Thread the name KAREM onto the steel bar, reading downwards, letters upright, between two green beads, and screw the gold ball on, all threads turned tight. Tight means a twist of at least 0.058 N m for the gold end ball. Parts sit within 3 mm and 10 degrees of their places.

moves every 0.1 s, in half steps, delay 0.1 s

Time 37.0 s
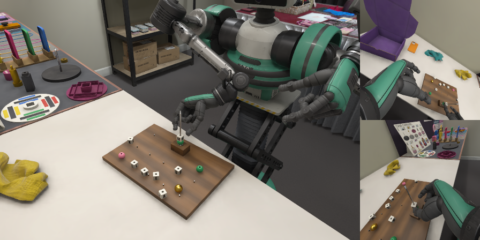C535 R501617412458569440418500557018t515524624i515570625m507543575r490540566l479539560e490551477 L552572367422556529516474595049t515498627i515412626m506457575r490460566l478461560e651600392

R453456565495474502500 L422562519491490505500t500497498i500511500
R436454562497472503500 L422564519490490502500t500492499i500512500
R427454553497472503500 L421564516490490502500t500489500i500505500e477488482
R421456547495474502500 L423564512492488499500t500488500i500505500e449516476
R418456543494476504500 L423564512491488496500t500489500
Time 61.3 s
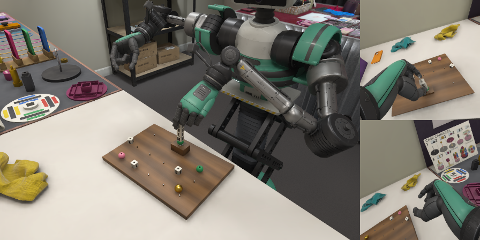C535 R455586451505557418400500494018t515524624i515570625m507543575r490540566l479539560e478575576 L500609406472594520557500582016t515475624i516431625m507456568r490460561l478460554e596604384

L515484491r500500502l500500503
L521468487504498506500r500500502l500500502
L518452488510496513500t500501500m499500502r500500502e522490490
L505436498512494518500r500500502e503484493
L487420510511492520500r500500502l501500501e475480498
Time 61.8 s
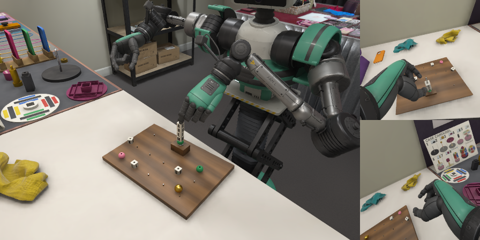C535 R455586451505557418400500493018t515524624i515570625m507543575r490540566l479539560e478576576 L503601403466591523555500584017t515476624i515430625m506457574r490460564l478460558e600603383

L466418523512490518500e447478506
L450426531512490518500l501501501e434476513
L436444538510490517500e429478519
L427464543508490517500e429484524
L421494542508488517500
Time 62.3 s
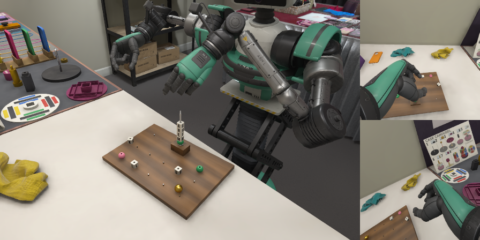C535 R455586451505557418400500494018t515524624i515570625m507543575r490540566l479539560e478575576 L490582411449581528547500588017t515476624i515430625m506457574r490460566l479461560e586597384

L420522540508486517500
L428550530507486514500
L441572520504488511500
L455588509502488510500e501544518
L468596499502488510500e513546514
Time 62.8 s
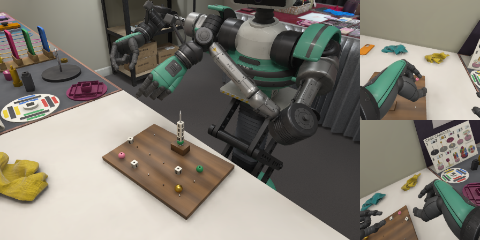C535 R455586451505557418400500494018t515524624i515570625m507543575r490540566l479539560e478576575 L471593419437573525537500593017t515476624i515430625m506457574r490460566l479461560e574602392

L480598491503488508500e520548513
L488598488502488505500e523546512
L491592485501488503500e519540511
L494580484501490503500e518532510
L496562489500490500500
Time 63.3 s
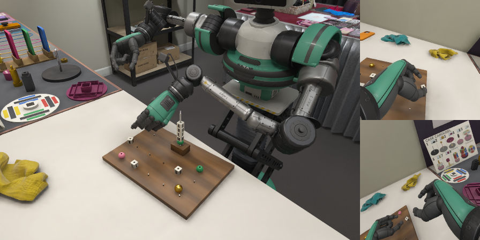C535 R455586451505557418400500494018t515524624i515570625m507543575r490540566l479539560e478575576 L466619416431570519526500596017t515476624i515430625m506457574r490460566l479461560e578613396

L496544494500490500500
L496524498
L497508501
hold
hold
hold
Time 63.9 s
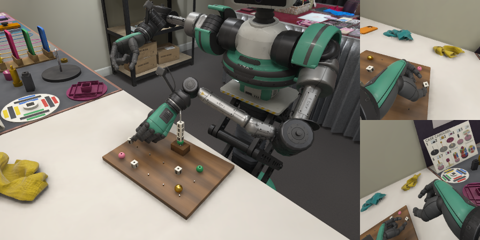C535 R455586451505557418400500494018t515524624i515570625m507543575r490540566l479539560e478575576 L465627415430569516521500598017t515476624i515430625m506457574r490460566l479461560e579617398

hold
L493508501
L486516503
L482522505
L482522505t500498500i500502500
L488518503t500496500i500505500
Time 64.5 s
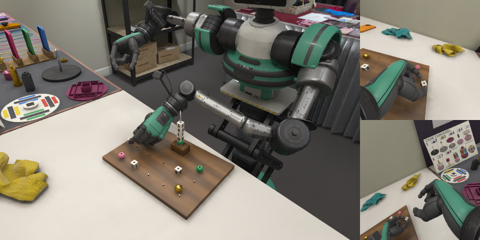C535 R455586451505557418400500494018t515524624i515570625m507543575r490540566l479539560e478575576 L462630415430569516521500598017t515476624i515430625m506457574r490460566l479461560e578618400

L493512501
Lt500497501i500505500
Lt500497500i500505500
L500500500t500496500i500505500
Lt500496500i500505500
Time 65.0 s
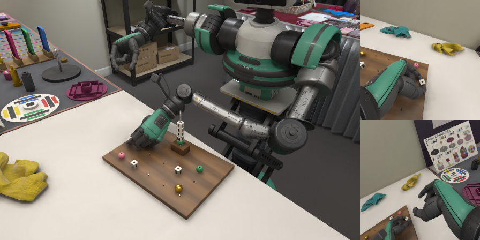C535 R455586451505557418400500494018t515524624i515570625m507543575r490540566l479539560e478575576 L461632416430569516521500598009t515471624i515438626m506457574r490460566l479461560e577619401

Lt500496500i501505500
Lt500499500i500502500
L500498500t501495499i501506498m500500499r500500499l500500499
L500490500t501491497i502510496m500500497r500500497l500500497
L500478500t501489496i502511496
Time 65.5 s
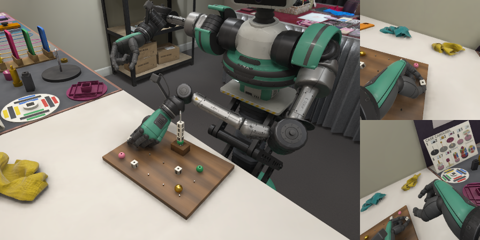C535 R455586451505557418400500494018t515524624i515570625m507543575r490540566l479539560e478575576 L461632416430569516521500598005t515469625i516441626m506456574r490460565l479461559e577619401

L503458499498504499500m500500497r500500497l501500497e496480485
L509436495498510499500t501488497i501511497m500500497r500500497l501499497e499470478
L518414493500514500500m500500497r500500497e506466472
L528400490500514500500m500500497r500500497l500500498e511464470
L540400489500516500500i502511496m500500497r500500497l500500498e519464467
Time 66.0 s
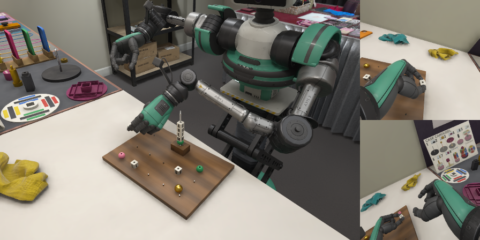C535 R455586451505557418400500493018t515524624i515570625m507543575r490540566l479539560e478575576 L463616415431570520528500596004t515468624i516442626m506456569r490460560l479460555e577613397

L552406485500518500500e531466463
L571422483500522500500m500500497r500499498l500499498
L585440480500524500500
L595462476500524500500m500500497l500499499
L597478472500522500500m500499498r499499499l500499499
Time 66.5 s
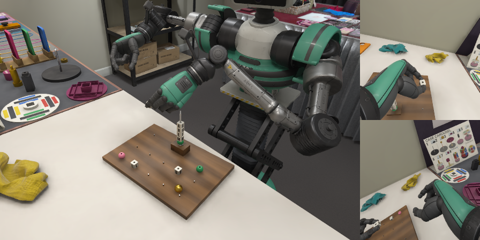C535 R455586451505557418400500493018t515524624i515570625m507543575r490540566l479539560e478576576 L481595411436569533545500589004t515468624i516442626m506456565r491459557l479459552e588606387

L584490473501520498500
L565496476501518498500e581490485
L543502481500514500500m500500499r500498499
L527508488500512500500
L511506494
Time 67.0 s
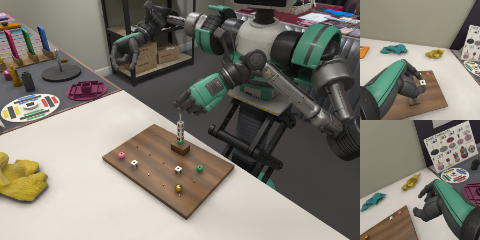C535 R455586451505557418400500493018t515524624i515570625m507543575r490540566l479539560e478576576 L499593405442569542559500581005t515468624i516442625m506455563r490457556l478459551e611605382

hold
L500500500
hold
hold
L500502500500494500500
L502506501500490500500
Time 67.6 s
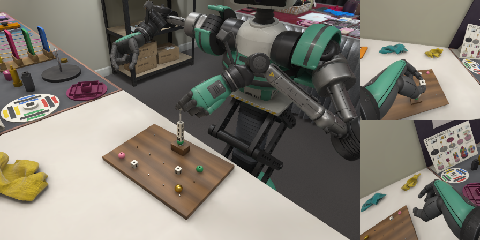C535 R455586451505557418400500494018t515524624i515570625m507543575r490540566l479539560e478576576 L500594405442569543560500580005t515468624i516442625m506455562r490457556l478459551e613605382

L502508501500492500500
L500510500
L500512500
L500512500
L500508500
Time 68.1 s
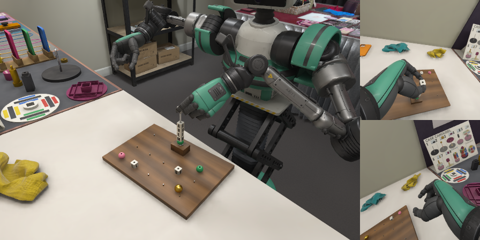C535 R455586451505557418400500493018t515524624i515570625m507543575r490540566l479539560e478576576 L500597405441569541556500583005t515468624i516442625m506455562r490457556l478459551e614606383

hold
hold
hold
L500516500t502488496
L500532500
L502536501
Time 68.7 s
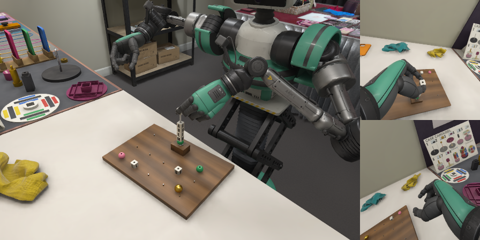C535 R455586451505557418400500494018t515524624i515570625m507543575r490540566l479539560e478576576 L500599404441569541556500583005t515468624i516442626m506455562r490457556l478459551e615607383

L501528498t501491498i501508497
L500518500t500497499i500503499
L500508500t500501500i500499500
Lt500501500i500499500
Lt500502500i500498500
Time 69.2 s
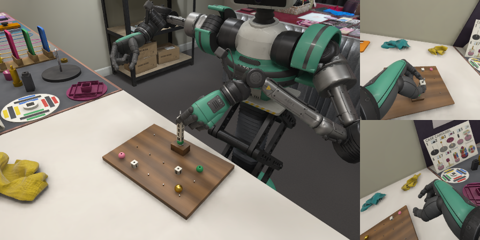C535 R455586451505557418400500494018t515524624i515570625m507543575r490540566l479539560e478576576 L500606404441569541556500583006t515469624i516441626m506455562r490457556l478459551e617610384

Lt500502500i500498500
Lt500505500i499493500m500500502r500501501l500501501
Lt500506500i499491500r500500503l501503503
Lt500504500m500501507r500501505l500502505
Li500497500m500501504r500503505
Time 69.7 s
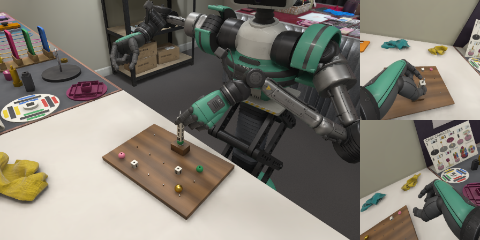C535 R455586451505557418400500494018t515524624i515570625m507543575r490540566l479539560e478576576 L500606404441569541556500583015t515474624i515433626m506455564r490457557l478460552e617610384

Lm500500502r500500502l500500502
Lt500504501i500495501m500500501r500500501l501500502
Lt500515502i499483501m500500502
Lt500527501i500473500m500501504r500500502
Lt500530498i500472497m500500505r500501503l500500502
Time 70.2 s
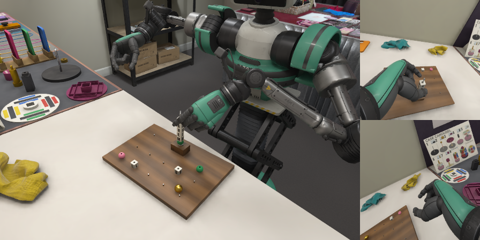C535 R455586451505557418400500494018t515524624i515570625m507543575r490540566l479539560e478576576 L500605404441569541556500583027t515481625i515423627m506456569r490459562l479461557e617610384

Lt500521496m500500504r500501503
Lr500501503l500500502
Lt500504499
hold
hold
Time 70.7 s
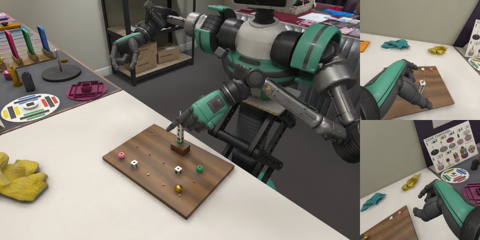C535 R455586451505557418400500494018t515524624i515570625m507543575r490540566l479539560e478576576 L500605404441569541556500583071t515512623i515395624m506456574r490460566l479461559e617610384

L509492495t500493502i500502501
L517486490t500488502i500507502
L522488483501498503500t500489501i500511501
L523494482504496506500t500490499i500513499
L526506474504494506500t500492494i500511494
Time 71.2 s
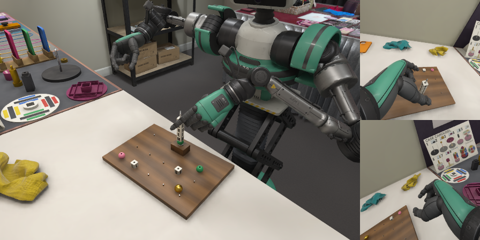C535 R455586451505557418400500493018t515524624i515570625m507543575r490540566l479539560e478576576 L503604402440569541556500583057t515502625i515403626m506456574r490460566l479461560e621609384

L528520471503494503500t500490488i500511487
L527528468500494500500t501489484i501511484e553486508
L525534467499494497500t501490488i502510489
L523536466496494494500t501488493i502510495
L521540467493494491500t500498499i500499501r500500499
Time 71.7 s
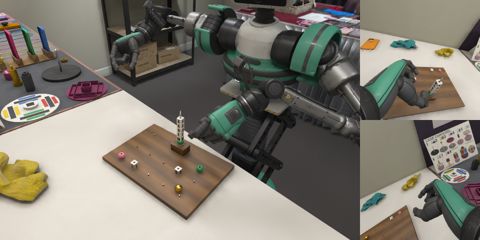C535 R455585451505557418400500493018t515524624i515570625m507543575r490540566l479539560e478575576 L510609394436567538551500586030t516485609i516423609m506456574r490460566l479461560e633606386

L520538469492494488500t500498499i500502500r499500500
L517540470493494486500t500498499i500503499
L514538471493496486500
L514538473493496486500t500497500
L511536481493496486500t500499500i500501500r501500500
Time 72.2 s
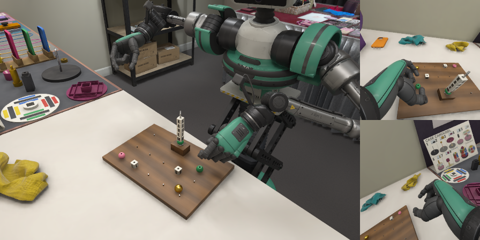C535 R455586451505557418400500494018t515524624i515570625m507543575r490540566l479539560e478575576 L515620386442576531547500588020t516478606i517429607m506456574r489460566l479461560e638604387

L506532485493496486500t500497499i500503499m500500499r501500498l500500499
L500526489494498489500t500501500i500501500m500500501r501500500l501500500
L499522493494498489500t501500500i500499500
L496518498496498489500m500500501r500500501
L496514500497498492500
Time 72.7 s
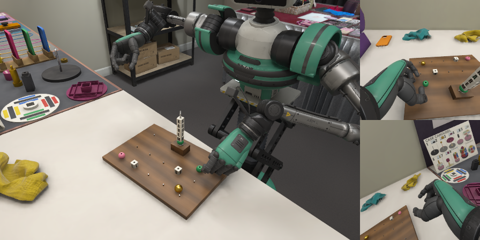C535 R455586451505557418400500494018t515524624i515570625m507543575r490540566l479539560e478575576 L517628382451583525545500589018t517477606i517431607m506457575r491460566l479461559e636606387

L497508501
L499502502498500499500
hold
hold
L494508504
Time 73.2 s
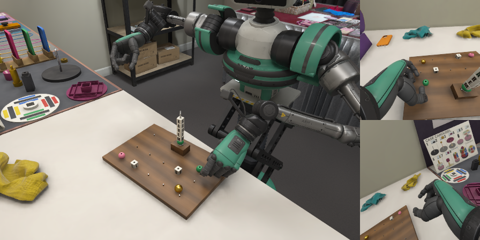C535 R455586451505557418400500493018t515524624i515570625m507543575r490540566l479539560e478575576 L516631382454586523544500590018t517476606i517430607m506457575r491460566l479461560e634607387

L487516505
L484522506
L483522508t500498500i500502500
L489518506t500495500i500504500
L493512506i500504500
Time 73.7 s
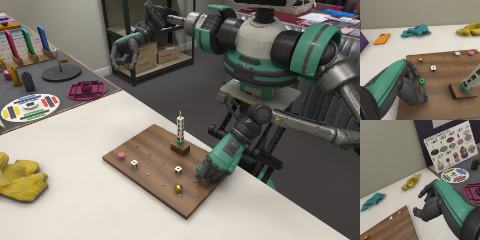C535 R455586451505557418400500494018t515524624i515570625m507543575r490540566l479539560e478575576 L513635383454586523544500590017t517476606i517430607m506457575r491460566l479461560e631611388

L497506501i500504500
Li500505500
Lt500499500
Lt500498500i500505500
Lt500497500i500505500
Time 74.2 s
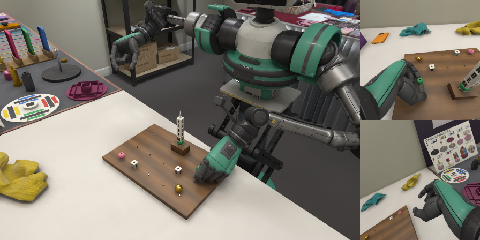C535 R455586451505557418400500494018t515524624i515570625m507543575r490540566l479539560e478575576 L512637384454586523544500590009t517471606i518437608m506457575r491460566l479461560e630612388

Lt500496500
L500498500t500499499i500501499m500500499
L500490500t501497498i501503497m500500497r499500498l500500498
L499480502t501495497i501505496r500500497l500500497
L495462507i501505498m500500497r500500497
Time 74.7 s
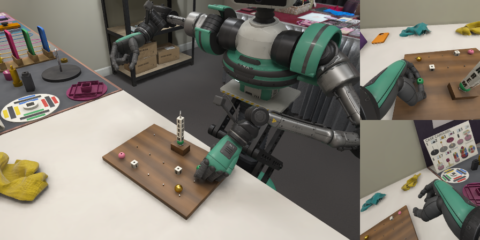C535 R455586451505557418400500494018t515524624i515570625m507543575r490540566l479539560e478575576 L512636384454586523544500590006t517469606i518439608m506457573r490460566l479461559e630612388

L492446514t500495498i501506498m500500497r500500497l501500497e475488487
L484430528501502498500i501507498m500500497r500500497e461488483
L476422540m500500497r500500497l501499498e444490484
L471416546500502500500m500500497r500500497l500500498
L472418549500504500500
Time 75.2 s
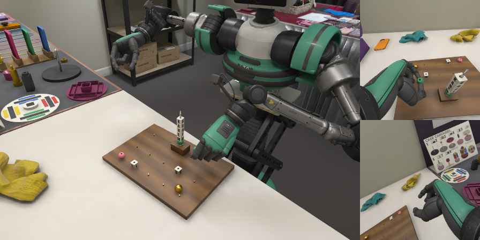C535 R455586451505557418400500494018t515524624i515570625m507543575r490540566l479539560e478575576 L509621389454586523545500589005t518468606i518439608m506456568r491460561l480461555e621609385

L472420549m500500497r500499497l500500498
L473426547500502500500
L476442542500502500500
L479460534500502500500m500499498r499499499l500499499
L483480525
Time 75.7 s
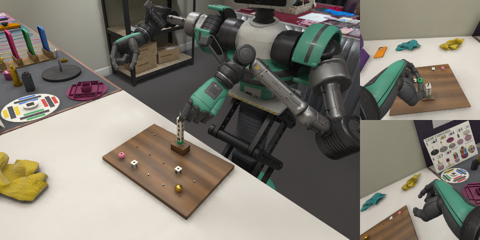C535 R455586451505557418400500494018t515524624i515570625m507543575r490540566l479539560e478575576 L501601402455586524547500588005t518468606i518439608m506456565r491459557l479460552e602605383

L488494519500502500500
Li501507496m500499499r500498499l500499499
hold
L500500500
hold
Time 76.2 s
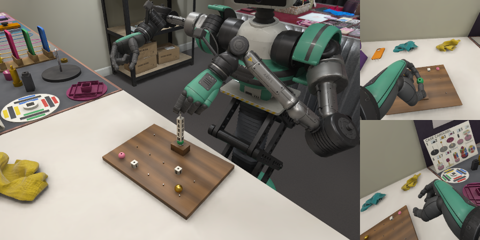C535 R455586451505557418400500494018t515524624i515570625m507543575r490540566l479539560e478575576 L499598406455586524548500588006t518468606i518439608m506455562r490457556l478459551e596604384

hold
L500502500
L502504501
L502506501
L500508500
L500512500
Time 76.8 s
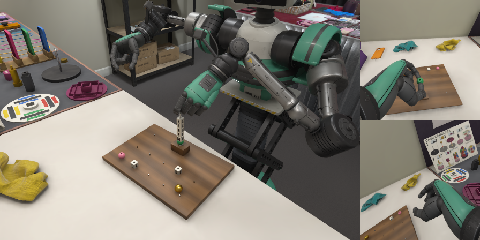C535 R455586451505557418400500494018t515524624i515570625m507543575r490540566l479539560e478575576 L499600406455586524548500588006t518468606i518439608m506455562r490457556l478459551e597604384

L500512500
L502508501
hold
hold
hold
L500512500
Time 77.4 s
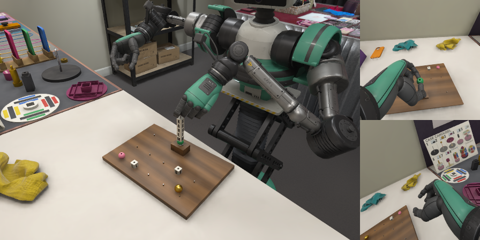C535 R455586451505557418400500494018t515524624i515570625m507543575r490540566l479539560e478575576 L499602406455586525548500588006t518468606i518439608m506455562r490457556l478459551e598605384

L500524500t500497499i501505498
L500522500t500499499i500502499
Lt500501500i500499500
Lt500502500i500499500
L500500500t500502500i500499499
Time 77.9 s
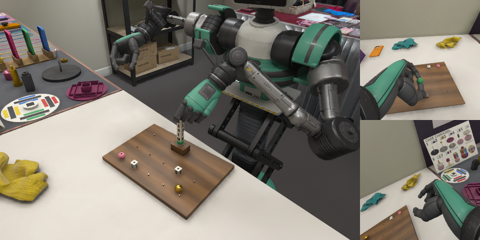C535 R455586451505557418400500494018t515524624i515570625m507543575r490540566l479539560e478575576 L499605406455586525548500588007t518468606i518438608m506455562r490457556l478459551e599607384

Lt500503500i500498499
Lt499506501i499494500m500501502r500501501l500501501
Lt499506500i499493500m500501505r500501502l501502503
Lm500501506r500502506l501501505
Lm500500506r500501504l500501504
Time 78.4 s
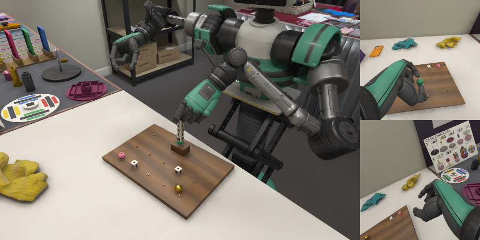C535 R455586451505557418400500494018t515524624i515570625m507543575r490540566l479539560e478575576 L499606406455586525548500588016t517475607i517432608m506456565r490458557l478460552e600607384

L506494496m500500506e509492495
L515486491m500501505r500502503l500500502
L521488476496498494500r500502503
L522498459493498486500r500501503l501500502
L515514441490496478500
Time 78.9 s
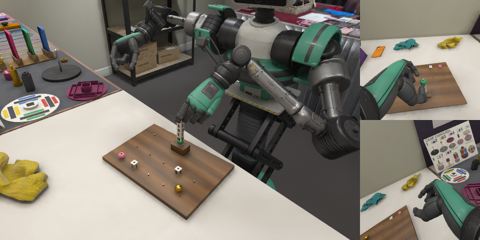C535 R455586451505557418400500493018t515524624i515570625m507543575r490540566l479539560e478575576 L501604403457587523547500588018t517476606i517430608m506457573r490461563l478461557e602605383

L507532427487496475500r500499501l500500502
L503546418486496472500r500499501
L503552418486494472500r500499501l500500501
L500552419485494474500
L497554420487496475500
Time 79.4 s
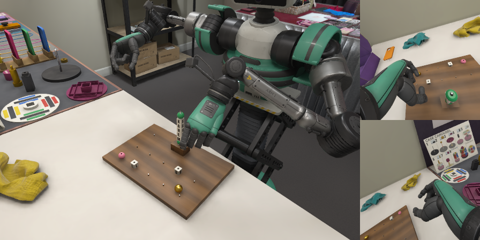C535 R455586451505557418400500494018t515524624i515570625m507543575r490540566l479539560e478575576 L505613384477597512544499590018t517476606i517430608m506457574r490460565l478461559e603602382

L495556426488496477500
L494554434491496481500
L489546454491496485500
L486536477492498488500e480498502
L488522493
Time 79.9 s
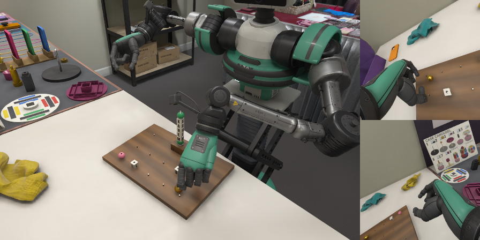C535 R455586451505557418400500494018t515524624i515570625m507543575r490540566l479539560e478575576 L504628365497600502541499591018t517476606i517430608m506457574r490460566l478461559e599602382

hold
hold
hold
L497508503500498500500
L489518504
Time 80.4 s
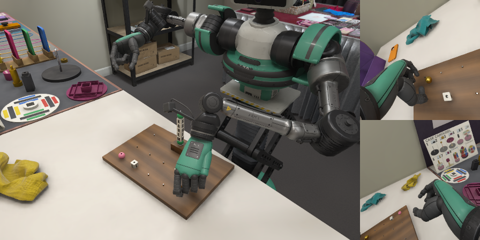C535 R455586451505557418400500493018t515524624i515570625m507543575r490540566l479539560e478576576 L503631364500600500541500591018t517476606i517430608m506457574r490460566l478461559e597601382

L484524506
L483522508t500497500i500503500
L489518506t501495500i501505500
L492512503
Li501505500
